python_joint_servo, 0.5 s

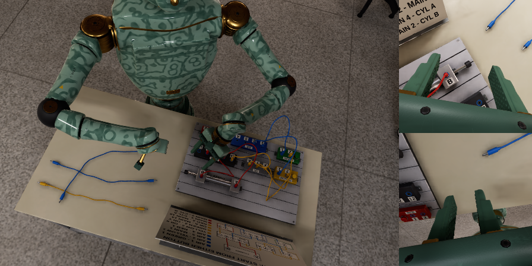R joints 91 36 -96 105 132 -98 121, 390 -119 1010, -27 13 -96, -41 -91 0, 26. L joints 68 34 -68 106 96 -80 19, 480 34 1035, 19 -53 -82, -94 -35 1, 66. Torso joints 389. Base. Camera 830 -144 2083, -39 17 -90, 23 97 9
right.servo_j([1.592, 0.631, -1.683, 1.837, 2.305, -1.706, 2.119])
right.gripper.move(0.026)
left.servo_j([1.193, 0.594, -1.187, 1.858, 1.674, -1.391, 0.332])
left.gripper.move(0.066)
torso.move(0.389)
base.move(0.000, 0.000, 0.000)

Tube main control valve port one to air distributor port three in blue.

right.servo_j([1.408, 0.968, -1.658, 1.976, 2.264, -1.336, 2.254])
right.gripper.move(0.029)
left.servo_j([1.202, 0.501, -1.198, 1.764, 1.620, -1.373, 0.348])
left.gripper.move(0.071)
